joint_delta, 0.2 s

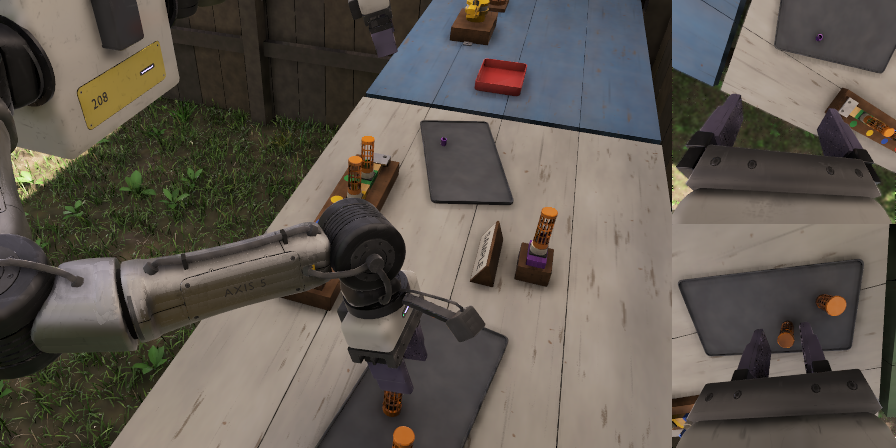R joints 78 44 -78 85 68 -78 -135, 651 -289 96, 32 -2 -95, -7 -100 -1, 38. L joints 71 75 -56 130 -102 99 71, 419 372 205, 29 11 -95, 34 -94 -1, 94. Torso joints 250. Camera 728 -689 628, -28 72 -63, 93 36 0

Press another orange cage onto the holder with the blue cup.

R491499498498494509501500 L500501500500500500500500
